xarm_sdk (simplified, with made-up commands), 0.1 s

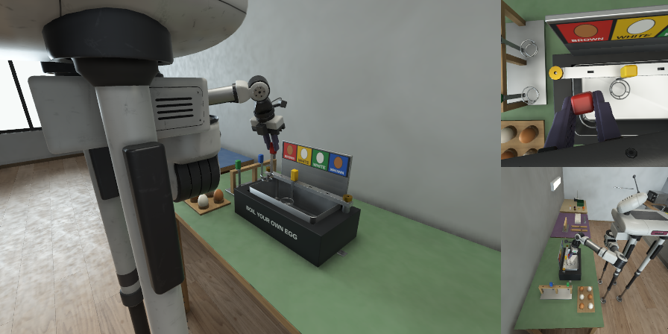R 655 161 1057, 39 7 -92, 15 -99 -1, 21. Base. Camera 46 -418 1275, 62 71 -33, 76 -66 -1
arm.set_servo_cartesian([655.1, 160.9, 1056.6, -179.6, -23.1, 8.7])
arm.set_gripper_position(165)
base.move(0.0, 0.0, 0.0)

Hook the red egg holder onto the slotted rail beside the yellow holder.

arm.set_servo_cartesian([680.4, 157.4, 1012.3, -180.2, -22.9, 0.6])
arm.set_gripper_position(105)
base.move(-0.1, -0.2, 0.0)
